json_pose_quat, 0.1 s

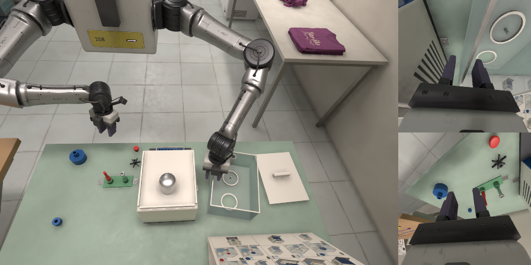R 371 -45 159, 19 -8 -98, 39 92 0, 34. L 553 384 107, 20 -4 -98, 19 98 0, 36. Base. Camera 894 244 877, -58 10 -81, 6 99 8
{"right": {"position": [0.371, -0.045, 0.159], "rotation": [0.103, 0.200, 0.974, -0.020], "gripper": 0.034}, "left": {"position": [0.553, 0.384, 0.107], "rotation": [0.100, 0.096, 0.990, -0.009], "gripper": 0.036}, "base": [0.000, 0.000, 0.000]}

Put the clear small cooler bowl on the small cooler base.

{"left": {"position": [0.555, 0.384, 0.099]}}
